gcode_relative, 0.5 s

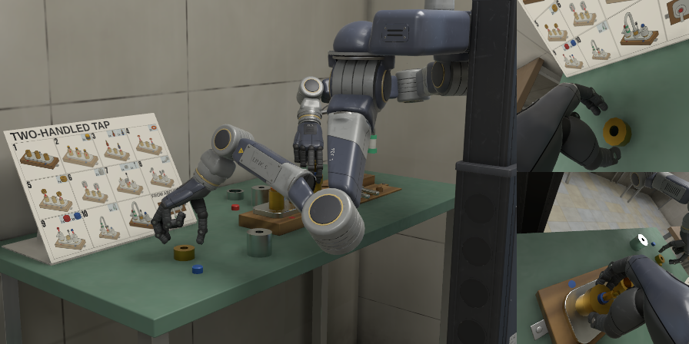R 400 -75 101, 0 0 -100, -61 79 0, 37, tips 15 20 124, 25 73 125, 5 73 125, -10 41 57, -22 41 52. L 389 400 47, 0 0 -100, -86 -51 0, 59, tips 15 -10 124, 24 -83 125, 7 -84 125, -10 -40 66, -21 -39 59. Base. Camera -678 1372 487, 65 -74 -20, -75 -66 0

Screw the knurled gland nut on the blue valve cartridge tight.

T1 G91 G1 X-0.2 Y-0.1 Z-0.9 A-0.2 B0.3 C-21.6 S22.3
T1 M100 (ring) 0.4 1.7 -0.7
T2 G91 G1 X0.0 Y0.0 Z0.0 A0.0 B0.0 C0.0 S58.5
